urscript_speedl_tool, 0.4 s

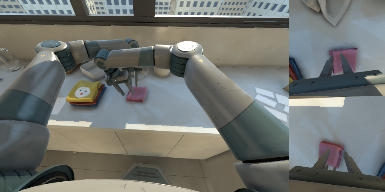R -109 460 444, 28 95 12, -96 27 9, 59. L -78 470 541, -1 99 -14, 100 0 -8, 30. Base. Head 6 48. Camera 527, 0 74 67, 100 0 0

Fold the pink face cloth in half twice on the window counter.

speedl(in_tool([0.003, -0.001, 0.013, 0.13, 0.01, -0.02]), a=5) # right
rq_move(117) # right
speedl(in_tool([0.003, 0.004, 0.016, 0.00, -0.01, 0.00]), a=5) # left
rq_move(196) # left
set_base([0.000, 0.000, 0.000])
set_head([0.00, 0.00])
